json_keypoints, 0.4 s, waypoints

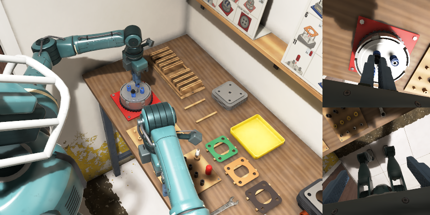R 349 -49 288, 0 0 -100, 0 -100 0, 110. L 429 481 97, 1 0 -100, 28 -96 0, 9. Base. Camera 214 -482 1047, 21 63 -75, 95 -32 0
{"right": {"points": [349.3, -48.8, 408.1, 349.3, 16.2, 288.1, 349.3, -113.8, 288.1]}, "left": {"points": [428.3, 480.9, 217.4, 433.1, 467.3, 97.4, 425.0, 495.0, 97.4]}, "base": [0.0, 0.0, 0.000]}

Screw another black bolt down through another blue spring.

{"right": {"points": [349.2, -48.4, 408.3, 349.2, 16.6, 288.3, 349.2, -113.4, 288.3]}, "left": {"points": [429.4, 481.5, 217.9, 436.2, 460.7, 97.9, 423.9, 502.8, 97.9]}}
